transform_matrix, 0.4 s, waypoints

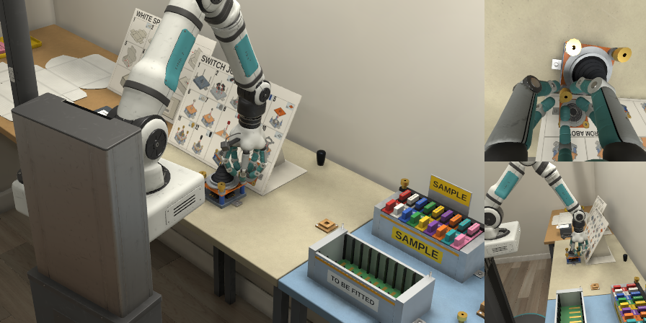R 515 43 884, -6 9 -99, 83 56 0, 38, tips 0 -27 147, 24 -6 146, 16 22 146, -16 21 147, -25 -8 147. Base. Camera -980 -1042 2034, 69 50 -52, 59 -81 0
matrix: -0.552 0.832 -0.060 0.515 0.827 0.555 0.091 0.043 0.109 0.001 -0.994 0.884; gripper: 0.038; thumb: 0.000 -0.027 0.147; index: 0.024 -0.006 0.146; middle: 0.016 0.022 0.146; ring: -0.016 0.021 0.147; little: -0.025 -0.008 0.147
base: 0.000 0.000 0.000

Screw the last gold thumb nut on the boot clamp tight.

matrix: -0.988 0.140 -0.059 0.514 0.135 0.987 0.086 0.043 0.071 0.077 -0.995 0.884; thumb: 0.000 -0.026 0.147; index: 0.026 -0.009 0.147; middle: 0.016 0.021 0.146; ring: -0.015 0.021 0.146
